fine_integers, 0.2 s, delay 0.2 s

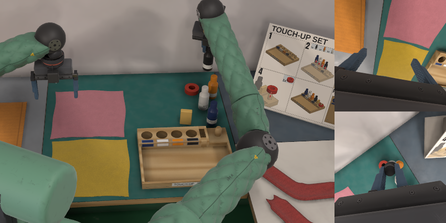R 1014 -562 1023, 33 -13 -93, -36 -93 0, 22. L 799 -39 1017, 0 0 -100, 0 -100 0, 110. Base. Camera -585 -182 2127, 75 -11 -65, -11 -99 5
101435,-56167,102281,29722,-5528,5446,2247,79919,-3881,101689,-31394,1,26,11000,0,0,0

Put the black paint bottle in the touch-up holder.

91854,-53003,102267,30317,-3541,5412,8,79925,-3872,101714,-31403,0,28,11000,13,2,4
